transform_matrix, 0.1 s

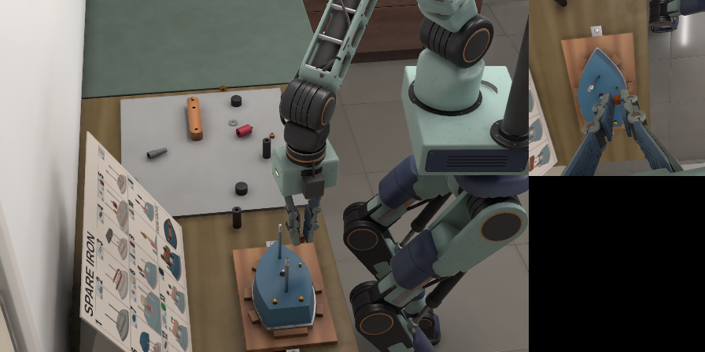R 341 377 930, 0 -2 -100, -96 -28 0, 12. Base. Camera 419 1419 1988, -1 -75 -66, -100 1 1
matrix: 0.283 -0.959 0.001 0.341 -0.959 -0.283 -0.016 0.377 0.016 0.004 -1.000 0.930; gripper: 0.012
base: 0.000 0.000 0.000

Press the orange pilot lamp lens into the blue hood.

matrix: 0.288 -0.958 0.003 0.340 -0.958 -0.288 -0.009 0.378 0.009 0.000 -1.000 0.906; gripper: 0.000
